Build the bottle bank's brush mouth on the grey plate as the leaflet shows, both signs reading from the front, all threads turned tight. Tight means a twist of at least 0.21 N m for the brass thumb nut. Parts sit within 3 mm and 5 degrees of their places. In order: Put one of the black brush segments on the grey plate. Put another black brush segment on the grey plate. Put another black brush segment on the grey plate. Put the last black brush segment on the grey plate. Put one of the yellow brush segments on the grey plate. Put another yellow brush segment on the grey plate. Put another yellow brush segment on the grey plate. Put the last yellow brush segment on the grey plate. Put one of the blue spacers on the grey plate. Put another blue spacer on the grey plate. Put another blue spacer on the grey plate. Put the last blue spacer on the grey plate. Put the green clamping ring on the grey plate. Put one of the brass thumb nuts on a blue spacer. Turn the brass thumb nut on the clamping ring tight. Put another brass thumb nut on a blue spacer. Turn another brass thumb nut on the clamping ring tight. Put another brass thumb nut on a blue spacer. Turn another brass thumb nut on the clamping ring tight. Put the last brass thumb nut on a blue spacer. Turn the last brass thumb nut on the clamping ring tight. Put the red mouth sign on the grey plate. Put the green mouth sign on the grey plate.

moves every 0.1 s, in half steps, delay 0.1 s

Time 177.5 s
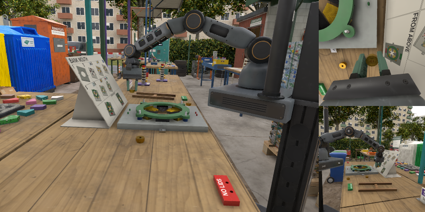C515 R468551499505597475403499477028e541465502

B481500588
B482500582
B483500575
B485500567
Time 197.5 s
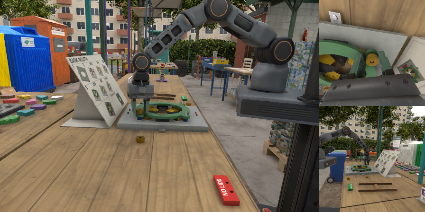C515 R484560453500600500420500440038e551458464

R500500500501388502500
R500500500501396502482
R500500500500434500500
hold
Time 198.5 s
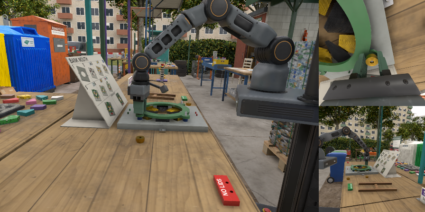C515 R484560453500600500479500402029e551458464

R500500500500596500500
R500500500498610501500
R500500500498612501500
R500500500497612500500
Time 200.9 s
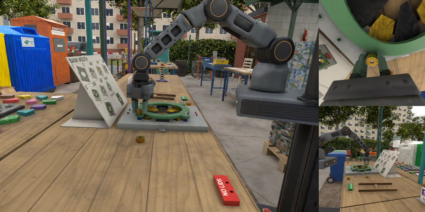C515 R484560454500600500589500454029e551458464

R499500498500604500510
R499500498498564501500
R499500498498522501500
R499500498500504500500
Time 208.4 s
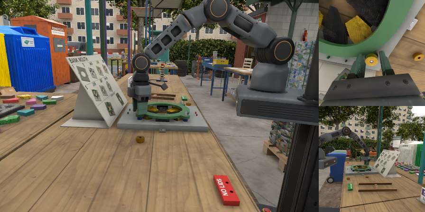C515 R484560453500600500546500411038e551459464

hold
R500500500501452502500
R500500500501402502500
R500500500500386500500
R500500500500386500500
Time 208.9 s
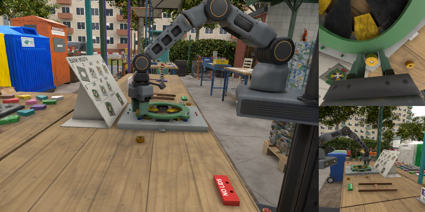C515 R484560453499600500581500442038e551458464

R500500500500386500500
R500500500500386500500
R500500500501386502500
R500500500501386502500
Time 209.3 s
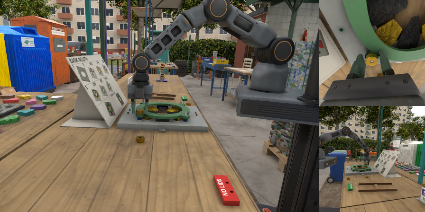C515 R484560453500600499597500525038e551458465

R500500500503384500500
R500500500502384499500
R500500500500386500500
R501500502500386500500
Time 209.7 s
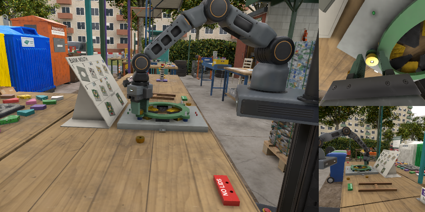C515 R484560453501600500543500590038e551459464

R501500502501386502500
R500500500501386502500
R500498500502386499500
R500498500502384499500
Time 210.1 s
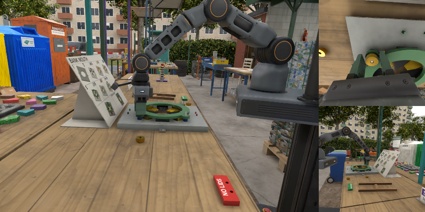C515 R484560453501600500449500586038e551459464

R500500500500384500500
R500500500500386500500
R498500501501386502500
R500500500501386502500
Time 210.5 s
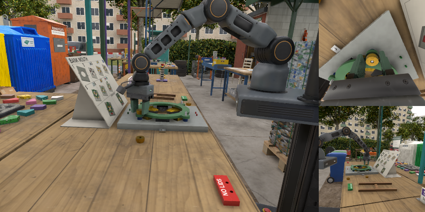C515 R484560453500600500401500516038e551459464

R500500500500386500500
R500500500500394500481
R500500500500434500500
R500500500500476500500
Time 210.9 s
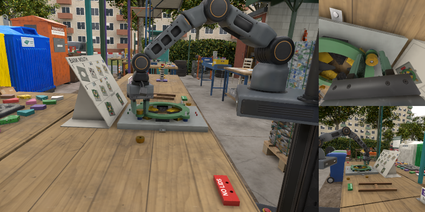C515 R484560453500600500414500449038e551459464

hold
hold
hold
hold
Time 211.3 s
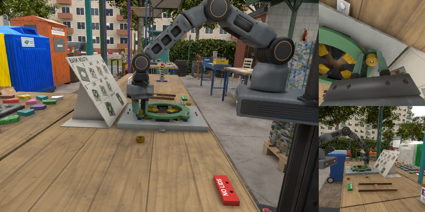C515 R484560453500600500416500445027e551459464

hold
R500500500500548500500
R500500500500596500500
R500500500500612500500
R500500500500612500500
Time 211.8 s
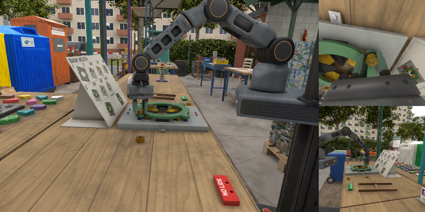C515 R484560453500600500401500488027e551459464

R500500500500614500500
R500500500498614501500
R500500500498612501500
R500500500499612498500
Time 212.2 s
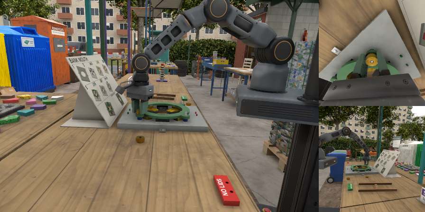C515 R484560453500600501434500575027e551459464

R500500500499614498500
R500500500497608500500
R500500500498576501500
R500500500498544501500
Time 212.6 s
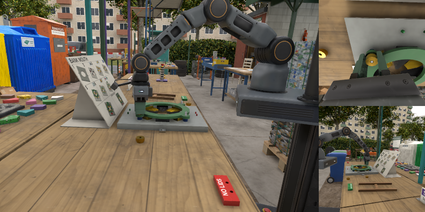C515 R484560453501600501498500600027e551459464

R500500500498528501500
R500500500498526501500
R500500500498526501500
R500500500498524501500
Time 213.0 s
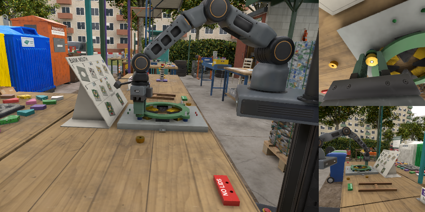C515 R484560453500600501521499598027e551459464

R500500500498526501500
R500500500498526501500
R500500500498526501500
R500500500498524501500
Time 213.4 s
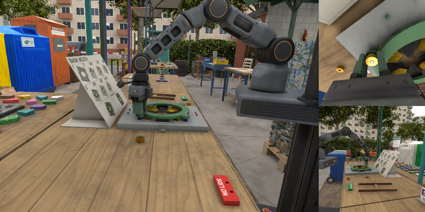C515 R484560453501600501539499592027e551459464

R502500499498520501500
R502500499498514501500
R500500500498510501500
R500500500498510501500
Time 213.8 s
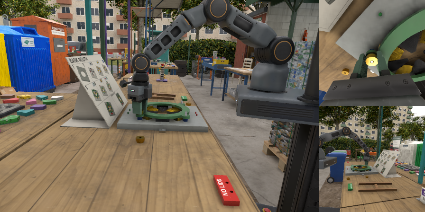C515 R484560453501600501550499586027e551459464

R500500500498510501500
R500500500498510501500
R500500500500498500500
hold
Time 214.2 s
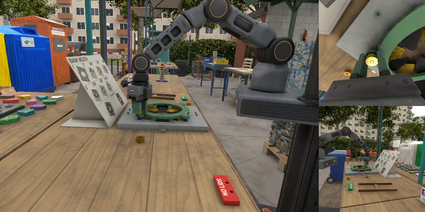C515 R484560453501600501555499584027e551459464

hold
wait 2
R500500500500504500500
R500500500500510500500
R500500500500514500500
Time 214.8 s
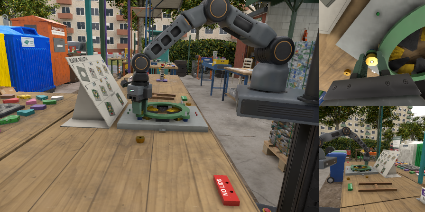C515 R484560453501600501554499584027e551459464

R500500500500514500500
R500500500500512500500
R500500500500506500510
R500500500500504500509
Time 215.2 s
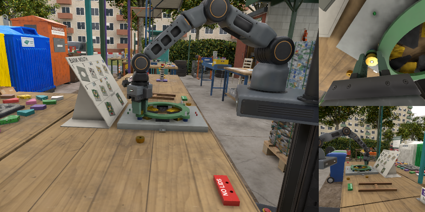C515 R484560453501600501560499580027e551459464

hold
hold
hold
hold
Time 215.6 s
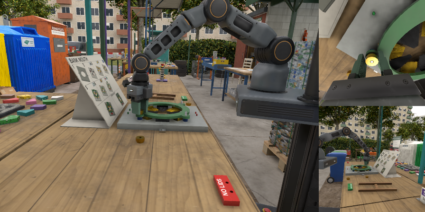C515 R484560453501600501561499579036e551459464

hold
hold
R500482500
R500462500500500500509
R502452493
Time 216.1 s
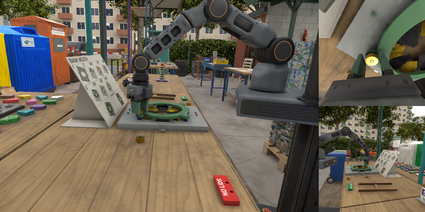C515 R484558453500600501561499579036e552457464

R503452482500498500500
R505470454500496500500
R508490423500494500500
R508500393500492500500
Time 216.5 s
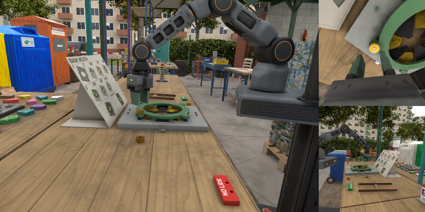C515 R485550446500600501560499580045e555454460

R510502376500490500500
R511512380500490500500
R510524397499490498500
R506548430
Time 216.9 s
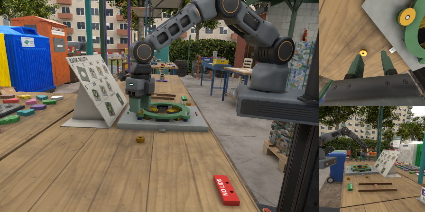C515 R487551420500600501553499585045e555461447

R503566461498498501500
R501556483
R500534497
R500516500
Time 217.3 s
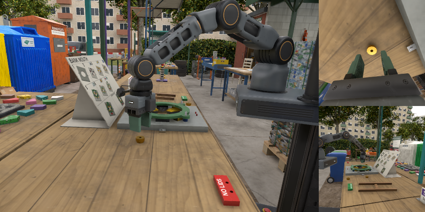C515 R488563412500600501552499586045e553469444

R498508501
hold
hold
hold
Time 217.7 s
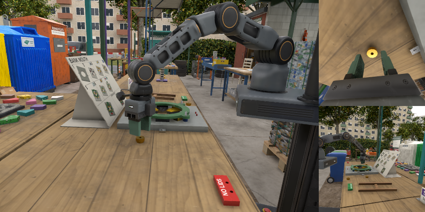C515 R488565413500600500552500585045e553469444

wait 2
R500508500
R501516502
R501526502
R501530502
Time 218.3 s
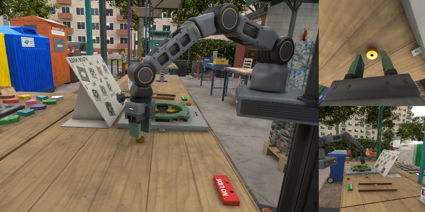C515 R488568413500600500552499585045e552472443

R500524500
R500516500
hold
R500502500
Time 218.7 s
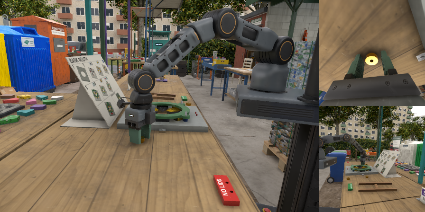C515 R488572413500600500552500585045e552474443

R500500500500500500474
hold
R500500500
hold
hold
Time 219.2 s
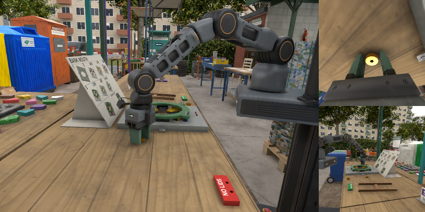C515 R488572413500600500552500585028e552474443

hold
hold
hold
R500500500500500500491
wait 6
R501482502500498500500
R501460504500496500500
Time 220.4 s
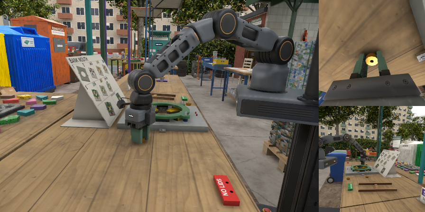C515 R488572413500600501552499586027e552473443

R498428520500484500500
R500408540502468499500
R499422572502446499500
R498452599500424500500
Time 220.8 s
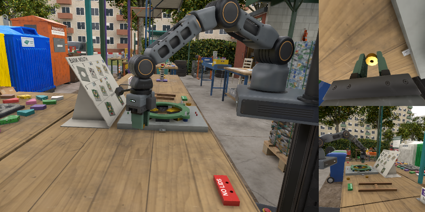C515 R488556419500600501535499594027e555460449

R496478619500410500500
R496494627503402500500
R495500630503400500500
R495500630503398500500
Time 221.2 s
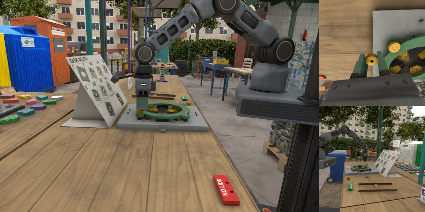C515 R487552445500600501467499594027e555452463

R495500630501398502500
R497500632501398502500
R495500630503400500500
R496498627503402500500
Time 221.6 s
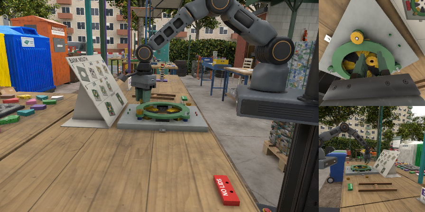C515 R486552478499600500407499536027e555451477

R497500613502410499500
R497502595502424499500
R498508562501448502500
R499510533501470502500
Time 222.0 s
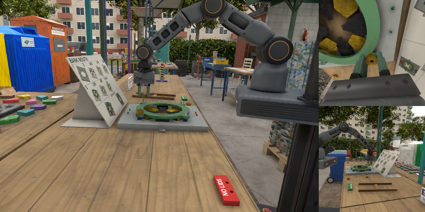C515 R485553498499600499402499481027e554453487

R499506514
R500504503500496500500
hold
hold
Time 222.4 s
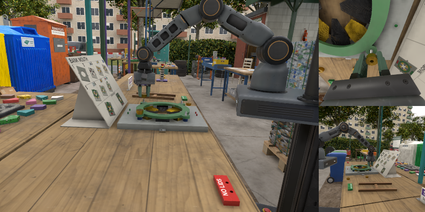C515 R485554500499600500403499475027e554454488

R500500500
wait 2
R500500500
R502504499
R502508499
R500508500
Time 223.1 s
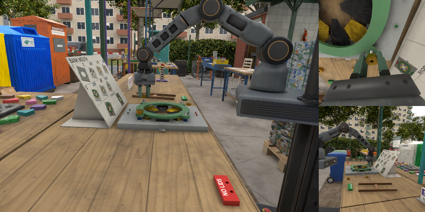C515 R485554500499600500403499475027e553455488

R500508500
R500508500
R500508500
R500508500
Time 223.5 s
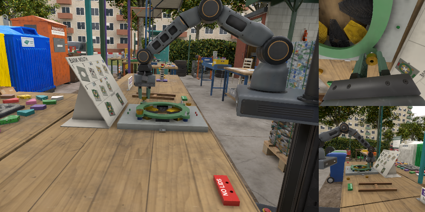C515 R485556500499600500403499475027e553456488

R500508500
R500508500
R500508500
R500508500
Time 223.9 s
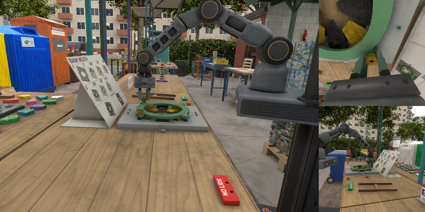C515 R485558500499600500403499475027e552457488

R500506500
R500500500
hold
hold
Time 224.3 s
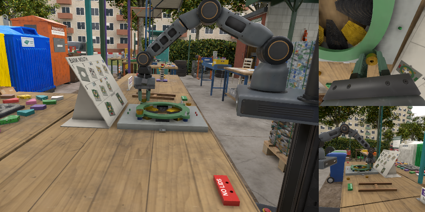C515 R485559500499600500403499475027e552457488

hold
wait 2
R500500500500548500500
R500500500500598500500
R500500500500614500500
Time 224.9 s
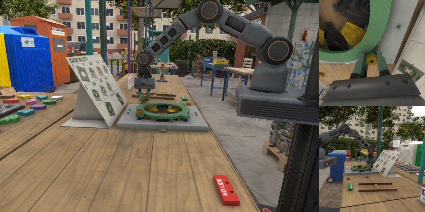C515 R485559500499600500400499501027e552457488

R500500500500614500500
R500500500498614501500
R500500500498614501500
R500500500498614501500
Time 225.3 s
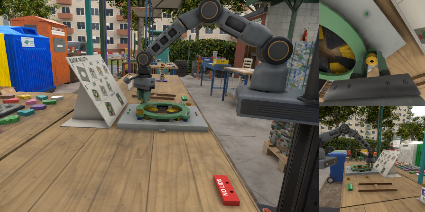C515 R485559500500600501436499577027e552457488

R500500500498614501500
R500500500498614501500
R500500500497616500500
R500500500497616500500
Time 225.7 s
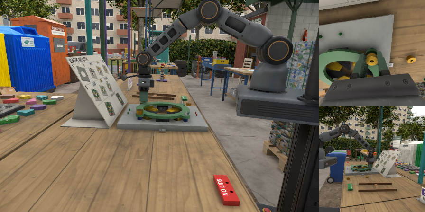C515 R485559500500600501528499596027e552457488

R500500500498616501500
R500500500498614501500
R500500500497614500500
R500500500498614501500
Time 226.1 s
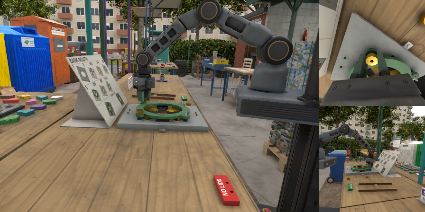C515 R485559500501600501587499549027e552458488

R500500500498616501500
R500500500498616501500
R500500500498614501500
R500500500497614503500
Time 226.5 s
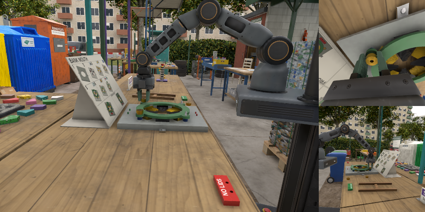C515 R485559500501600500594499465027e552458488

R500500500498616501500
R500500500498616501500
R500500500500608500511
R500500500500566500500
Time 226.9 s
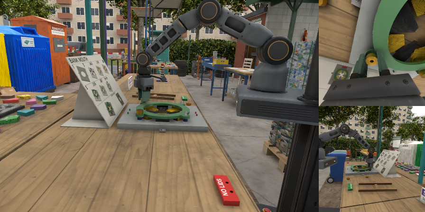C515 R485559500500600499533499406027e552457488

R500500500500522500500
hold
R500500500500500500500
hold
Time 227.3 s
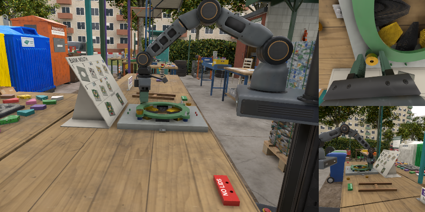C515 R485559500500600499514499401038e552458488

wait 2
R500500500500452500500
R500500500500404500500
R500500500500388500500
R500500500500388500500
